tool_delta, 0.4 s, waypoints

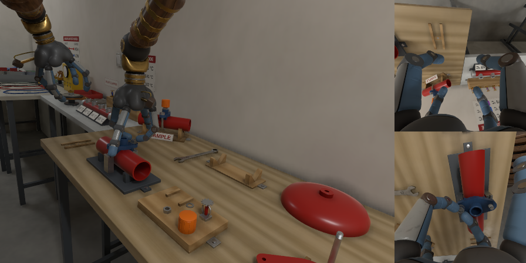R -178 263 717, 0 100 -1, -99 0 15, 13, tips 0 -16 162, 140 0 162, 0 16 162, -140 0 163. L -482 152 925, 18 91 38, -98 19 0, 110, tips 0 65 179, 64 0 179, 0 -65 179, -65 0 178. Base. Camera 1238, 3 29 96, 100 -9 0

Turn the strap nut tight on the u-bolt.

R501500500500500592487t500506496i489500508m499491495r507500505 L501499499500500500501t500500500i500500500m500500500r500500500 B500500500
